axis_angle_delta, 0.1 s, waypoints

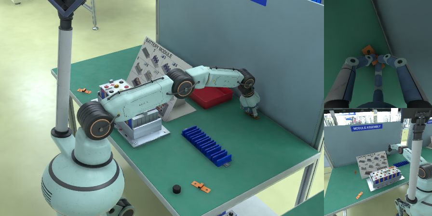R 776 -57 20, 42 5 -91, 55 -81 21, 7, tips 0 -13 146, 7 4 144, -11 8 146. Base. Camera -502 -1191 1153, 45 70 -56, 84 -54 0

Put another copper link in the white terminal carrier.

position: 0.0 0.0 0.0; gripper: 0.0; thumb: 0.0 0.4 0.0; index: 0.0 0.0 0.1; middle: 0.4 -0.4 -0.2
base: 0.0 0.0 0.0
